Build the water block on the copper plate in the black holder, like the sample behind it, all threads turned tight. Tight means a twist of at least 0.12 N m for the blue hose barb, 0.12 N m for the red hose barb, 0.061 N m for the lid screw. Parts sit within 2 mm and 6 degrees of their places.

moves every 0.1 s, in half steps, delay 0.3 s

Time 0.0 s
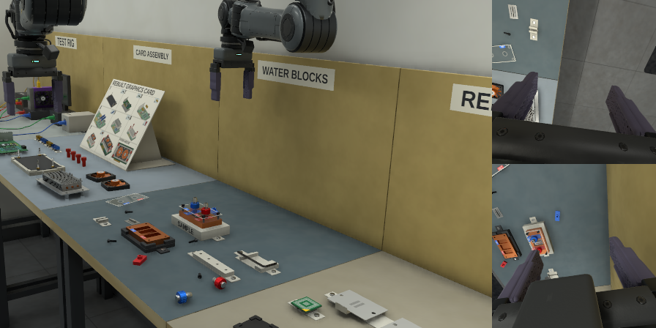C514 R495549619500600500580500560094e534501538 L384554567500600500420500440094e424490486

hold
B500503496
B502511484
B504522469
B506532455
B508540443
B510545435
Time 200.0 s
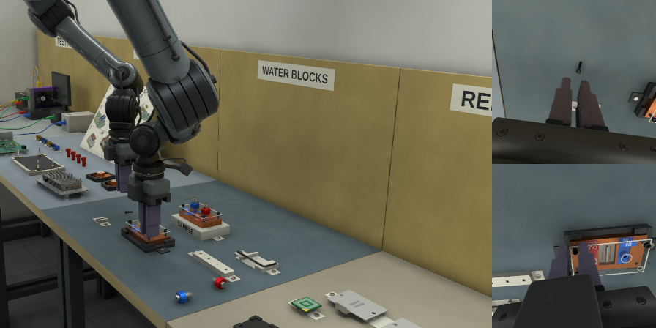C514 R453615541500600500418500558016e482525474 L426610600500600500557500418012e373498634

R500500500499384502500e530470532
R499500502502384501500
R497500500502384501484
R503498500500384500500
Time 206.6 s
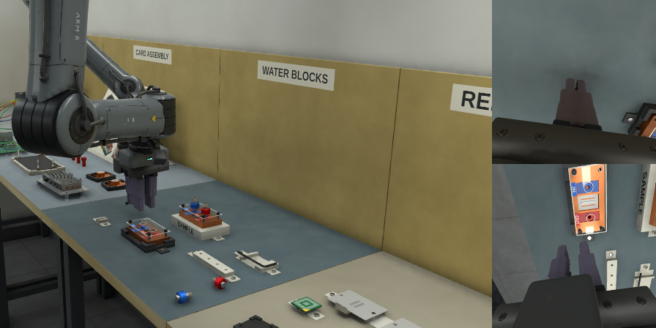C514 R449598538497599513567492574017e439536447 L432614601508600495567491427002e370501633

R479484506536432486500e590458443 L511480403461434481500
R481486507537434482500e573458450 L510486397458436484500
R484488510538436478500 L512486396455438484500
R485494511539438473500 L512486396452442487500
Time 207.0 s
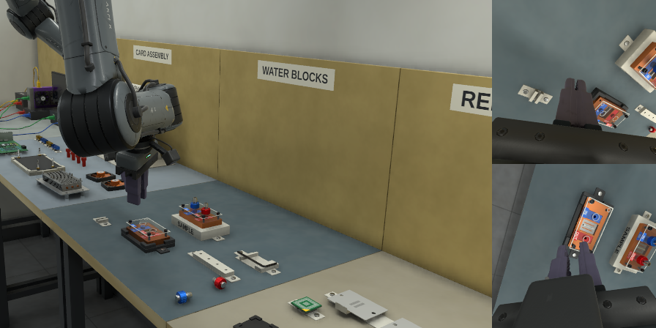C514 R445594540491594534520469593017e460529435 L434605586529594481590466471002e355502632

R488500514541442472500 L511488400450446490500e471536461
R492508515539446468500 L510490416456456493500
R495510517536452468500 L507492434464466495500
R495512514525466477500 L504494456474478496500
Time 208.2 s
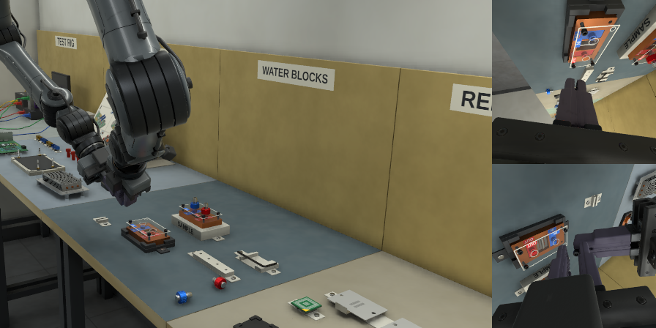C514 R439596547481572567437439547009e472522430 L438600550561570462575466557002e344514618

hold
hold
L499500502500500500515
hold
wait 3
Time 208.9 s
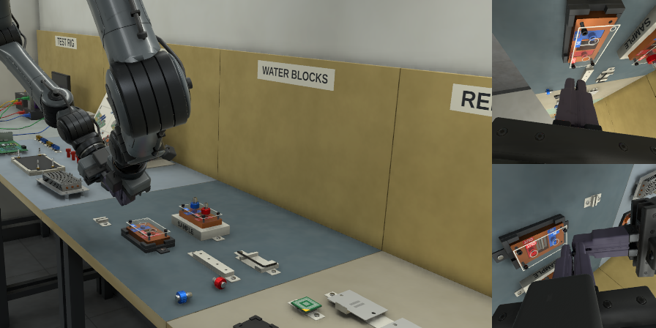C514 R439597547481572567437439548007e471522430 L439600550561570462575466557002e344514618

hold
L495492503497498503500
L481478513496492507500
R502500504499492492500 L468474528493480520500
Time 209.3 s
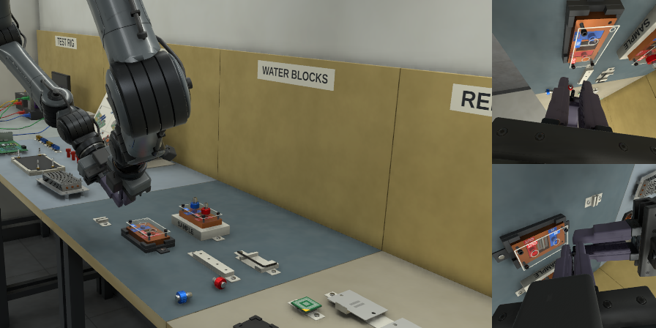C514 R439597547482572567437439548007e472522429 L438600550561570462575466557017e344514618

R505500510494476476500 L459480541487466533500
R510502519489458461500 L457490555483456541500
R512506529485442450500 L453502568483450546500
R512510532484432446500 L452510572486446546500
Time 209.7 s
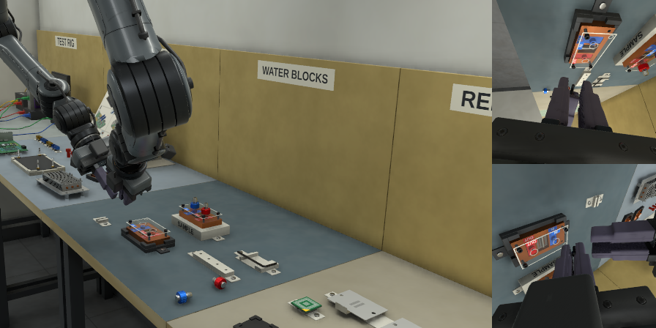C514 R440597548482575564428446543007e473523432 L432595555555576466569481570017e339509622

R513510533482428447500 L454512574489444543500e496472520
R513510533480424453500 L454512571490442542500
R512510535479422457500e524500615 L454512574494440540500
R512510535478420462500e515496620 L452512572497438540500
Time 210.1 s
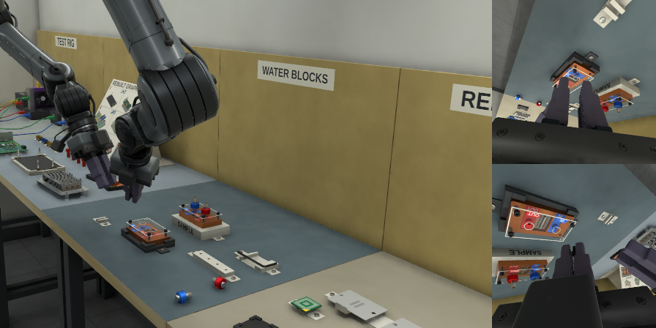C514 R442599554487587548402483504007e481524449 L422597571539589476538509592017e335502626

R509512532477420466500e508488624 L452512572500436537500
R510514531477418472500e502480625 L454512571502436534500
R510518525474416478500e494474622 L453512568505438531500
R507520517475420480500 L461512559509444526500
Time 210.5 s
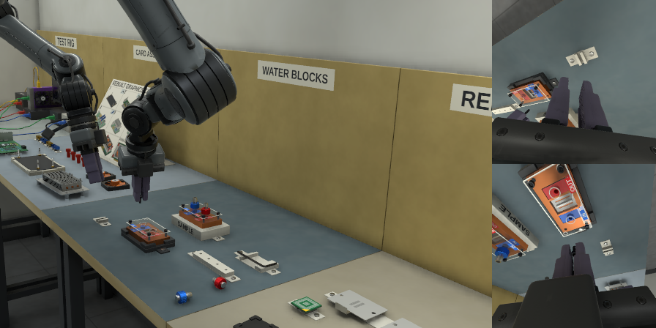C514 R445601562493596527416508447007e485523475 L411599587521597487488515598017e335499628

R504522511476428485500 L469510547508456521500
R502522504481446491500e486470576 L478506531507468514500
R500516500487468497500e493476550 L487502521503480508500
R500514500496486499500e496488526 L494502510502490504500
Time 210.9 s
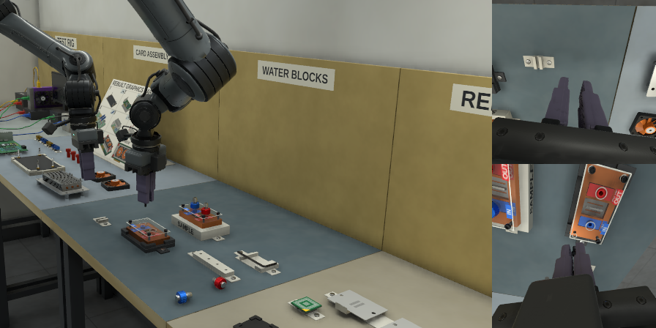C514 R447605566498600505463504407007e483517499 L402602600504600497448505585017e336499629

R500516500
R500512500500500500500
hold
hold
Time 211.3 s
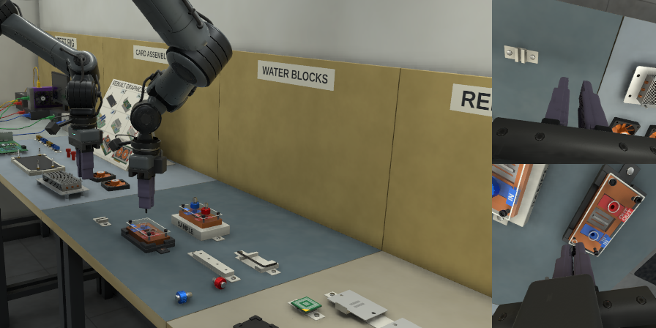C514 R447609566500600500477500403007e482513506 L400602603501600499440501580017e337499629

L500500500
hold
R500502500
R501504498
R500506497
R500508500
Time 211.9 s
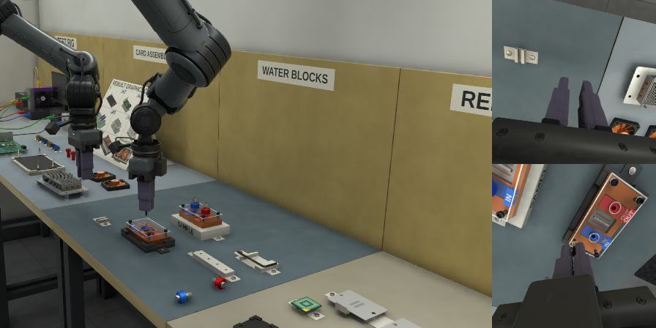C514 R447610566500600500477500403007e481514506 L400602603501600499440501580017e337499629

R500510500
R500510500
R500510500
R499510502
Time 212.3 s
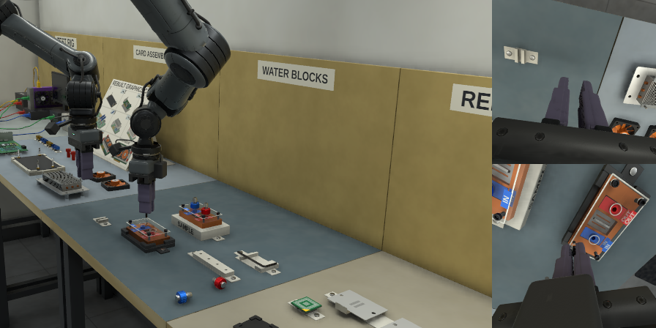C514 R447612566500600500477500403007e481514506 L400602603501600499440501580017e337499629

R499510502e501494508
R498510499e504490511
R500510500e502492510
R500510500e498494509
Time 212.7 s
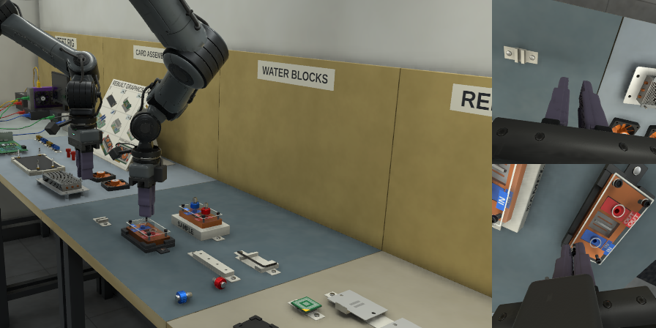C514 R447614566500600500477500403007e480514507 L400602603501600499440501580017e337499629

R500508500e499494507
R500500500e500502497
hold
hold
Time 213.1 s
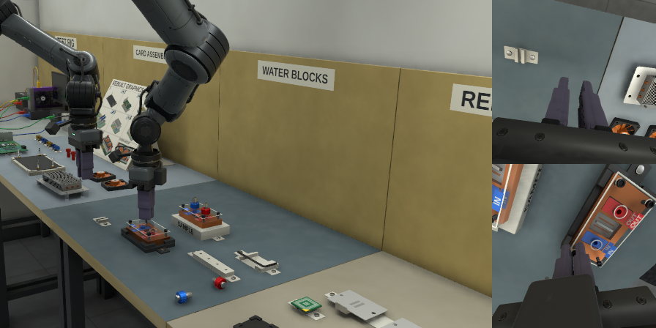C514 R447615566500600500477500403007e481512509 L401602603501600499440501580017e337499629

hold
hold
hold
R500502500500548500500
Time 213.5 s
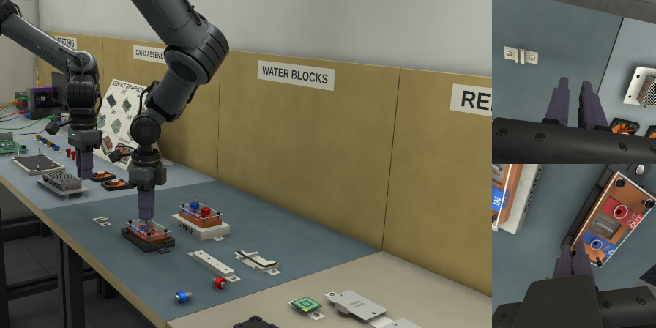C514 R447615566500600500477500403007e481513508 L400602603501600499440501580017e337499629

R499504502500598500500
R498504499500616500500
R498504499500618500500
R500504497500618500500e469540462
R501504498500618500500
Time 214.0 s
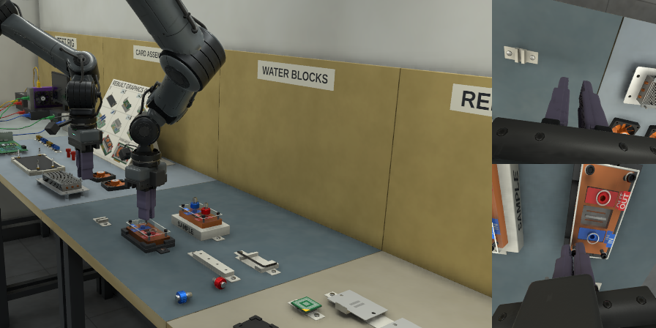C514 R447615566500600500428500431007e478517504 L400602603501600499440501580017e337499629

R501504498498618499500
R502504501498618499500
R502504501500620500500e451532465
R500504500500620500500
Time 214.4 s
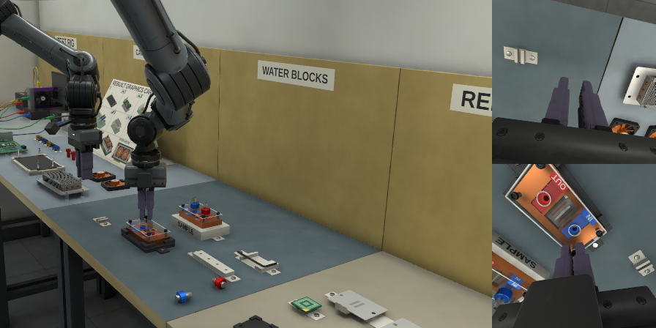C514 R447615566500600500401500512007e471525496 L400602603501600499440501580017e337499629

R500504500500620500500
R500504500500618500500
R501504498498618499500
R501504498498618499500
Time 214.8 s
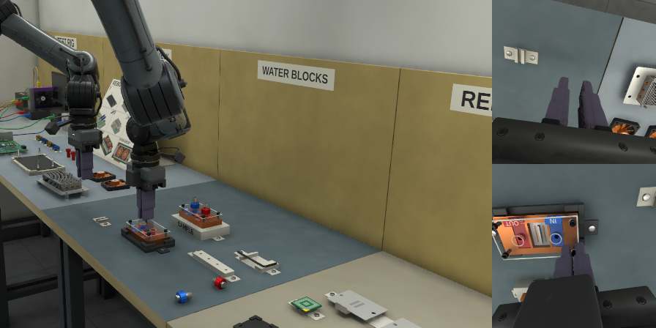C514 R447615566500600500447500585007e461531489 L400602603501600499440501580017e337499629

R501504498499620502500
R501504498499620502500
R501504498498618499500
R501504498498618499500
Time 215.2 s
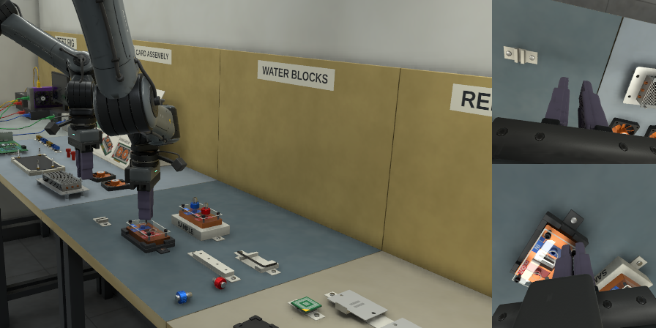C514 R447615566500600500533500595007e451535483 L400602603501600499440501580017e337499629

R501504498500618500500
R501504498500620500500
R501504498500620500500
R501504498500618500500
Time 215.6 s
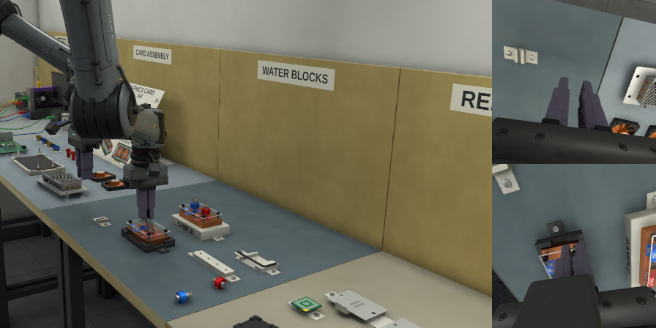C514 R447615567500600500594500535007e443536480 L400602603501600499440501580017e337499629

R501504498499618502500
R500504497499616502500
R500504497500602500500
R500502497500584500500
